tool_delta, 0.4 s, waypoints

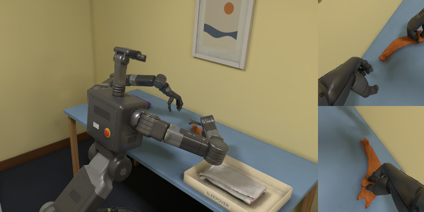R 308 921 1581, 0 100 -1, 32 1 95, 2, tips 15 36 126, 22 52 126, 4 53 126, -13 47 121, -28 49 109. L 129 799 1801, 0 100 0, -95 0 -31, 44, tips 15 -17 124, 21 -76 125, 4 -76 125, -13 -76 122, -28 -79 110. Base. Camera 1721, 1 40 92, 100 -3 0

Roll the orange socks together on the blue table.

R504508452500500503498t504538482i497481492m500489495r500500500l500501500 L500500500500500500501t500501500i500500500m500500500r500500500l500500500 B500500500
